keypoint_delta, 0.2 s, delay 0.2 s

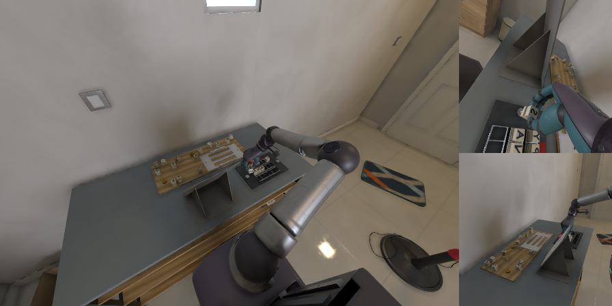R 117 672 565, 3 100 -1, -97 2 -23, 19, tips 15 29 124, 24 63 126, 6 64 125, -10 43 56, -22 42 51. Base. Head -31 44. Camera 1518, 0 70 71, 100 0 0

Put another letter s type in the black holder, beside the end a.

R564508480476500505510498498t501512497i499493498m500495498r500499500l501499501 B500500500
